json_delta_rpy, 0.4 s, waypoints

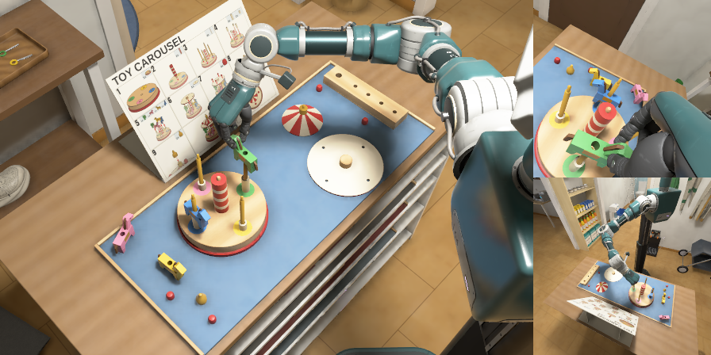R 439 -400 218, -9 11 -99, 78 62 0, 3, tips 15 33 124, 16 58 126, 7 44 64, -10 43 56, -22 42 51. Base. Camera 392 365 1193, -1 -56 -83, -100 2 1

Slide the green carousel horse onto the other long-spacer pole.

{"arm": {"position": {"x": 0.7, "y": -0.6, "z": -12.7}, "rotation": {"roll": -0.1, "pitch": -0.2, "yaw": 0.0}, "grip": 0.00, "thumb": {"thumb_x": 1.0, "thumb_y": 9.9, "thumb_z": -2.8}, "index": {"index_x": 1.4, "index_y": -9.7, "index_z": -3.1}, "middle": {"middle_x": -0.1, "middle_y": -0.1, "middle_z": -0.2}, "ring": {"ring_x": -0.1, "ring_y": 0.2, "ring_z": -0.1}, "little": {"little_x": 0.7, "little_y": 0.1, "little_z": 0.7}}, "base": {"forward": 0.0, "left": -0.1, "turn_left": 0.0}}
